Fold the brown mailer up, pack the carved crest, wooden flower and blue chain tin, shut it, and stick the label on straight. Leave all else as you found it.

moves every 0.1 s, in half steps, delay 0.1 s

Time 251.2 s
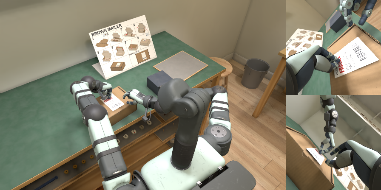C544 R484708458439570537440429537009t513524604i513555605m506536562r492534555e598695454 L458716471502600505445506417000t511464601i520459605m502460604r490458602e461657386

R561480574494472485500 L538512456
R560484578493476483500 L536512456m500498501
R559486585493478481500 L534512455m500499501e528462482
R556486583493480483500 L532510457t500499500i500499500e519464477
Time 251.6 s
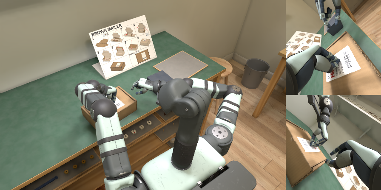C544 R496705473442579522426438526009t513524604i513555605m506536562r492534555e611689449 L465716464502600505445505417000t511465601i520459605m502460604r490458602e470648384

R556486583493482483500 L534510455e517466477
R548488566496484484500 L529496462e511468476
R525494531 L515468476t500499500e498472474
L491448479504496497500t500500501i501497501m500498501r500499500
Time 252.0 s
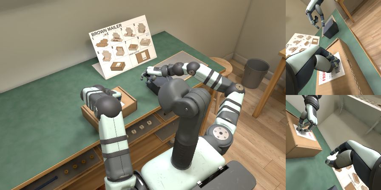C544 R508702490450586511416449518009t513524604i513555605m506536562r492534555e612685448 L471716456502600504445505417000t511465602i519460605m502459605r490458602e474639378

L463448467510490497500t500507501i501490503m499493501r499492501
R497496494 L440464448513482494500t500516501i501483503m500484501r500488501
L422476432515476494500t501518501i501481502m500485500r500485500
L413484426519474493500i500485500m501489499r501491499
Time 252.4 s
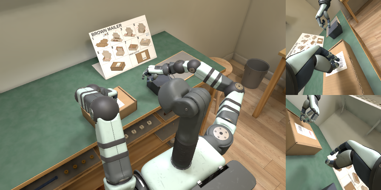C544 R508702491451587510415450517009t513524604i513555605m506536562r492534555e611684448 L465707450504599510451511413005t511470603i520453607m502452606r489452603e472632369

L410486424519474493500i499490499m501493499r500492499
L408486424519472493500t501502501i498493499r500495500
L410486424519472493500i499498498
L410488424519472493500
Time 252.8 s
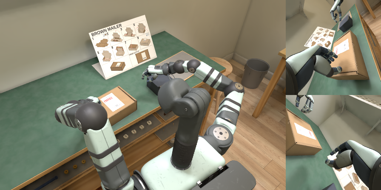C544 R508702491451587510415450517009t513524604i513555605m506536562r492534555e611684448 L446704434506597526470526408031t511483603i519439607m503440605r490440602e465626356

L411488426519474493500t501499501i499501498
L426490438515478494500
L461494465508488497500
hold
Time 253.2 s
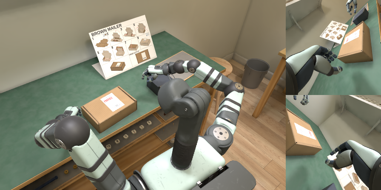C544 R508702491451587510415450517009t513524604i513555605m506536562r492534555e611684448 L428701420504592540490540409031t512483605i518439605m503439605r489439602e455625342

L502500500500500500500
hold
hold
hold
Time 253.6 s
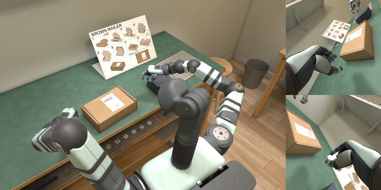C544 R508702491451587510415450517009t513524604i513555605m506536562r492534555e611684448 L427701419504591540491541409031t513482605i518439605m503439605r489439602e455625341

hold
R500498498
hold
R499498496
R499498496
hold
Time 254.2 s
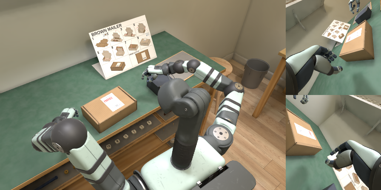C544 R508702491451587510415450517009t513524604i513555605m506536562r492534555e611684448 L427701419504591540491541409031t513482605i518439605m503439605r489439602e455625341

hold
hold
hold
hold
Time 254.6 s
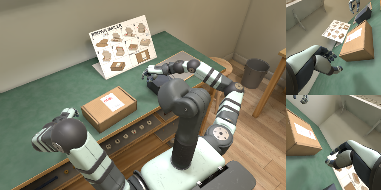C544 R508702491451587510415450517009t513524604i513555605m506536562r492534555e611684448 L427701419504591540491541409031t513482605i518439605m503439605r489439602e455625341

hold
hold
hold
hold
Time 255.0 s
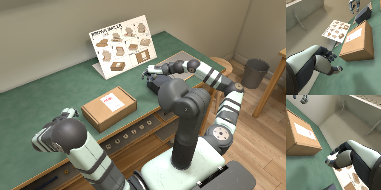C544 R508702491451587510415450517009t513524604i513555605m506536562r492534555e611684448 L427701419504591540491541409031t513482605i518439605m503439605r489439602e455625341

done
